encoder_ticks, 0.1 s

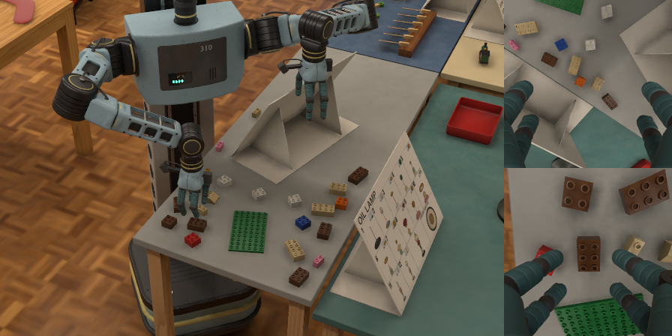R joints 104 29 -120 113 -87 64 115, 396 -83 79, 0 0 -100, -82 58 0, 44, tips 19 -30 131, 19 30 131, -19 30 131, -19 -30 131. L joints 125 59 -96 110 -64 106 -134, 399 240 352, -1 0 -100, -99 13 1, 99, tips 19 57 132, 19 -58 132, -19 -58 132, -19 58 132. Torso joints 656. Base. Camera 1936 -448 1429, -75 26 -61, 32 95 1
3234,2380,681,3334,1054,2777,3361,44,19,-30,131,19,30,131,-19,30,131,-19,-30,131,3470,2722,957,3300,1318,3259,526,99,19,57,132,19,-58,132,-19,-58,132,-19,58,132,656,0,0,2048

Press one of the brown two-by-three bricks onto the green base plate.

3197,2357,664,3309,1020,2750,3367,44,19,-30,131,19,31,131,-19,31,131,-19,-31,131,3428,2729,918,3295,1289,3196,724,81,19,46,132,19,-47,132,-19,-47,132,-19,47,132,656,0,0,2048
